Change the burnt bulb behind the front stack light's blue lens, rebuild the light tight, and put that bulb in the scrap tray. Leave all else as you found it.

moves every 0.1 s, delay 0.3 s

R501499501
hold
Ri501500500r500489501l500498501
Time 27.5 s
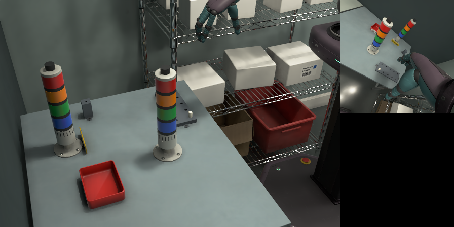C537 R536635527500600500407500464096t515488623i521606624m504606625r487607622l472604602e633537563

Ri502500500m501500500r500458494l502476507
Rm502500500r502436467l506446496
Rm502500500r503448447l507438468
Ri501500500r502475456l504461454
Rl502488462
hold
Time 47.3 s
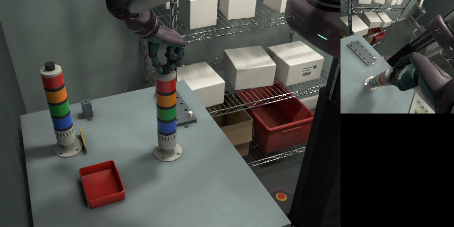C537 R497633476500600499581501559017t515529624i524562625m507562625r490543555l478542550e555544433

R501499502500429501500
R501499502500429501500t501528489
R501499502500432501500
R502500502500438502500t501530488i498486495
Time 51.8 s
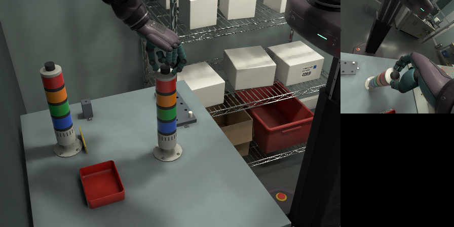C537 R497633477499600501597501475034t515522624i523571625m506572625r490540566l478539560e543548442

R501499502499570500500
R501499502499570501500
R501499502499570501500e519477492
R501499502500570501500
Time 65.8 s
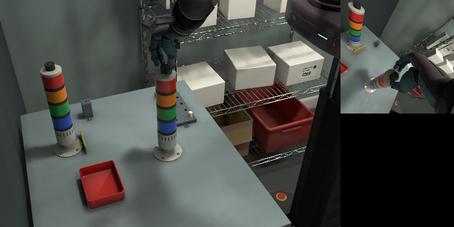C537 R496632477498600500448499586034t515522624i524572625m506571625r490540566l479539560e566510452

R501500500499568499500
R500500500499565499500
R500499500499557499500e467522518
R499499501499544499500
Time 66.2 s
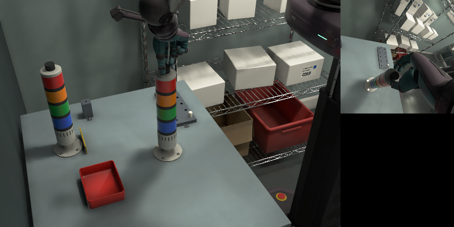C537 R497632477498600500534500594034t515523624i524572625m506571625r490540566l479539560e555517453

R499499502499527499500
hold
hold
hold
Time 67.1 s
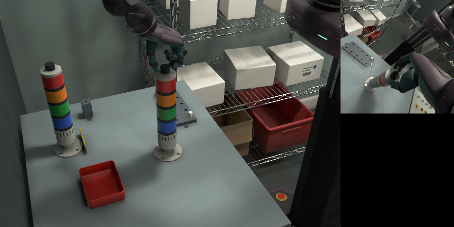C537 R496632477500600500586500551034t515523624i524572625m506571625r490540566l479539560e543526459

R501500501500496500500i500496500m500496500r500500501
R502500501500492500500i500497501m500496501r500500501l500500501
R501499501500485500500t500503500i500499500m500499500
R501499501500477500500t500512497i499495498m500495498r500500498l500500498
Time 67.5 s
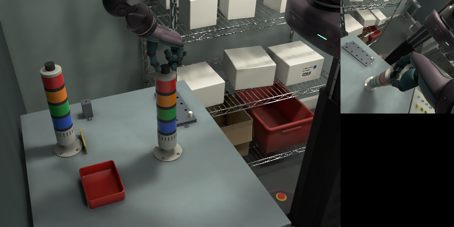C537 R496632477500600500586500551022t516528624i524566625m506565625r490540565l479539559e543526458

R500499501500465500500t501520494i499491497m499492496r500500497
R501499501500455500500t501522493i498490497m499490496l501500497
R501499501500445501500t501522493i498489497m499489496r500500497
R501499501500438501500r500500497l501500498
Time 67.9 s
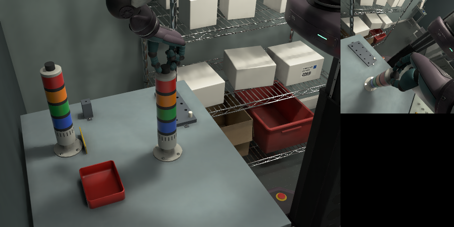C537 R496632477500600500578500563020t516527624i524563625m506563625r490540566l479540559e545525457

R501499501500433500500l500500498
R501499501501431500500r500500497l500500498e533472500
R501499501501431500500
R500499501500431500500r500501497l500501498
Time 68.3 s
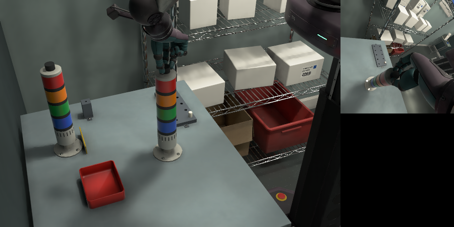C537 R496633477499600500530501595018t516529624i523562625m505561625r490540562l479540556e554519453

R500499501500433500500
R501499501500435500500
R502500501500438500500m501492496r499501498l500501498
R503500500499441499500e516530454
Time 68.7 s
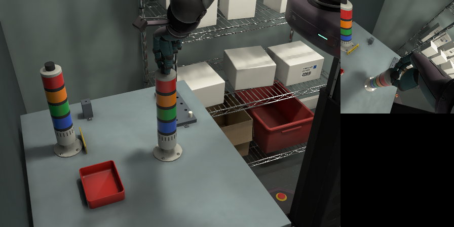C537 R496632477500600500453500588018t516528624i523562625m505561625r491540559l479540554e564510453

R502499500500441500500e500533464
R501499501500438501500t500521493m500490496r500502499
R501499501499434502500e464524502
R501499501499432501500
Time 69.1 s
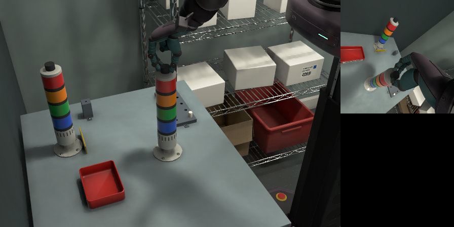C537 R496632477501600500406500535018t516529624i523562625m506562625r490541557l478541552e572512444

R501499501499431501500e450518525
R501499501499431500500
R501499501499431500500
R501499501499431499500e460523523
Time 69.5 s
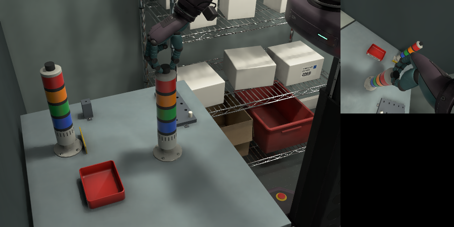C537 R496632476500600501407500462018t515529624i523563625m506562625r490543556l478542551e563520442

R501499501499432499500
R501499501499432499500
R501499501499432499500
R501499501499431500500
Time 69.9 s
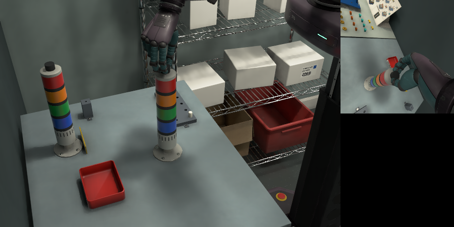C537 R496632476499600501462501407018t515529624i523562625m506562625r490543556l478542551e548526451

R501499501500431500500e489525496
R501499501500432500500
R501499501500432500500
R501499501500432499500
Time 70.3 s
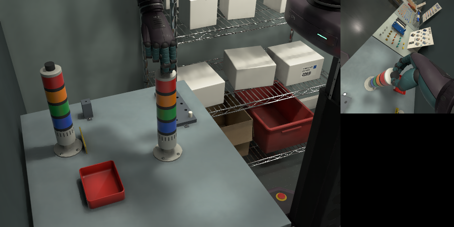C537 R496632476500600500540500408018t515529624i523562625m506562625r490543556l478542551e540534454

R501499501500432500500
R501499501501432500500e522512466
R501499501501431500500
R501499501501431500500e536506460
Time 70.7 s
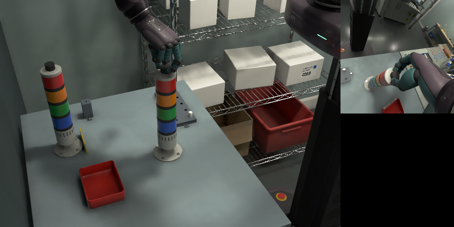C537 R496632477499600500593500464018t515529624i523562625m507562625r490543556l478542551e540540450

R501499501500431500500e547512453
R501499501500431500500e556521448
R501499501501431500500e562523450
R501499501501431501500e565519457
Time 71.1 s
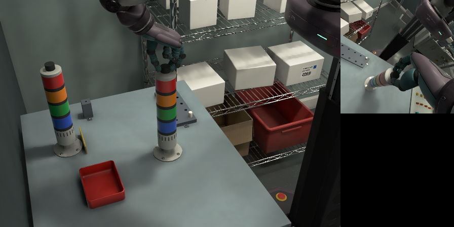C537 R496632477499600500591501541018t515529624i523562625m507562625r490543556l478542551e549543439

R501499501501431501500
R501499501500431501500e556494479
R501498501500431501500
R501499501500431501500
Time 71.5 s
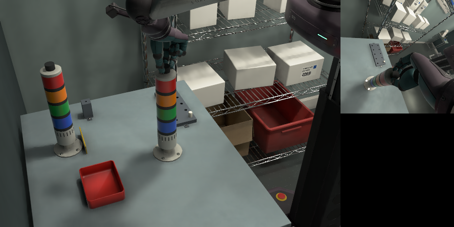C537 R496632477500600499535501594018t516529624i523562625m507562625r490543556l478542551e568548423

R501499501500435502500
R502499502500442502500
R502500502500449502500
R502500502500454502500
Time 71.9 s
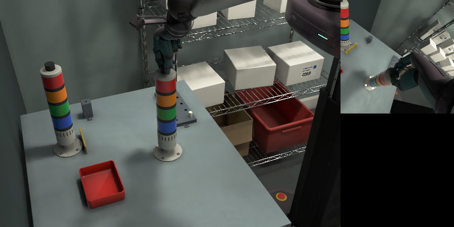C537 R496632477502600499457502590018t516529624i523562625m507562625r490543556l478542551e582541420

R502499501500457501500
R502498500499463502500
R502498500499476502500
hold
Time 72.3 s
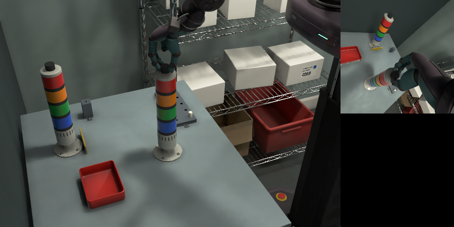C537 R496632477501600500412501547018t516529624i523562625m507562625r490543556l478542551e573513442

R502498500499496501500
hold
R501499501499500500500
hold
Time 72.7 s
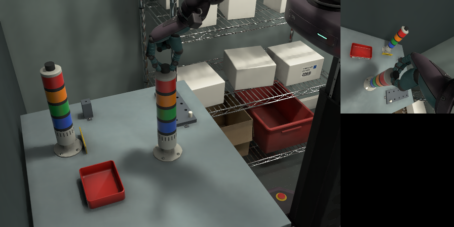C537 R496632477500600501401500516018t516529624i523563625m507562625r490543556l478542551e564503465

hold
Rt500519494i499491497
R501499501499502500500t500509498i500496499m500495498
R501499501500503500500t500499500i500501500m500501500
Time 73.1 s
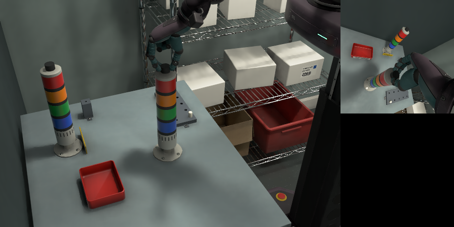C537 R496632477500600500401500515018t515529624i523563625m507562625r490543556l478542551e564502467

R501499501500506500500t500497500i499503500m500503500
R502499501500511500500t500496500i499505500m500504500
R502500501500518500500t500493500i500508500m500509500r500499502l500499502
R502500501500527500500t500496500i500506500m500507500r500498506l500499503
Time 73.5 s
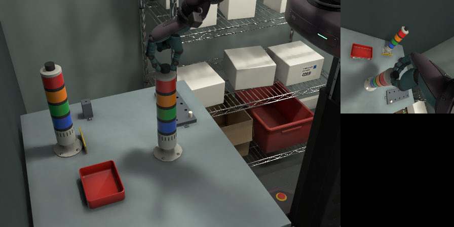C537 R496632477500600500401500517021t515528624i524564626m507563626r490543556l478542551e564502467

R501500501500535500500m500504500r500499505l501497504e539552410
R499498500500542500500r500499503l501499505
R499497499500549501500r500498503l500500503e545591409
R498496499501554501500r500498504l500500503
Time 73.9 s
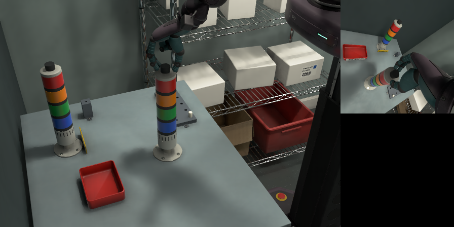C537 R497633477501600500408501539034t515522624i523571626m507572626r490541560l478541553e569507453

R499496499501561501500r500499503
R500497501501566501500r500500502
R501499502501569500500r500501501l500500501
R501500503501570499500r500501501
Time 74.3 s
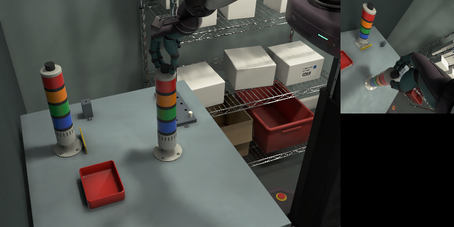C537 R497632476501600499442501582034t515522624i523572625m507571626r490539564l478539558e582533424

R501500503501571499500
R501499503500571499500r500500501
R501499503500571499500e437503534
R501499504499571499500
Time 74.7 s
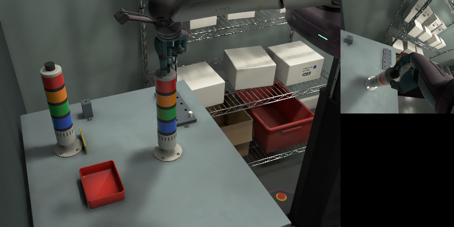C537 R496632476499600499517501599034t515522624i523572626m507571626r490540565l478539559e577555418

R501499504499571498500e443489544
R501499504499571499500e448474550
R501499503499571499500e456461554
R501498503498571499500e464456555
